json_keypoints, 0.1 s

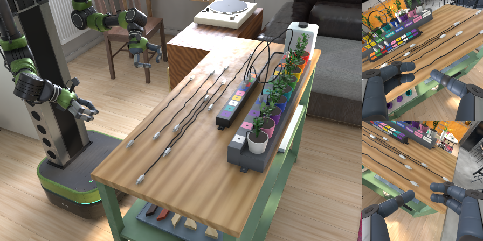R 527 -314 946, 81 24 -54, 47 -81 35, 27, tips 0 -23 129, 12 21 131, -12 21 131. L 528 80 947, 81 -24 -54, -48 -81 -35, 27, tips 0 23 129, 12 -21 131, -12 -22 130. Base. Camera 1270 -997 1627, -40 69 -61, 88 47 -6
{"right": {"points": [430.1, -341.7, 1010.4, 516.5, -294.4, 938.0, 538.4, -332.7, 954.3], "thumb": [0.0, -22.8, 129.4], "index": [11.5, 21.4, 130.6], "middle": [-11.5, 21.3, 130.6]}, "left": {"points": [431.0, 109.3, 1011.1, 516.7, 60.9, 938.5, 539.2, 99.1, 954.9], "thumb": [0.0, 22.8, 129.0], "index": [11.5, -21.3, 130.5], "middle": [-11.5, -21.9, 130.3]}, "base": [0.0, 0.0, 0.000]}

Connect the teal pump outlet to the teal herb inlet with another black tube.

{"right": {"points": [445.6, -336.5, 1000.1, 525.9, -291.2, 919.9, 550.5, -326.6, 938.2], "thumb": [0.0, -22.5, 129.0], "index": [11.5, 21.1, 130.5], "middle": [-11.5, 21.2, 130.9]}, "left": {"points": [448.1, 119.8, 998.1, 531.5, 75.7, 920.3, 555.8, 110.2, 940.9], "thumb": [0.0, 22.1, 128.8], "index": [11.5, -22.0, 130.6], "middle": [-11.5, -22.0, 130.2]}}
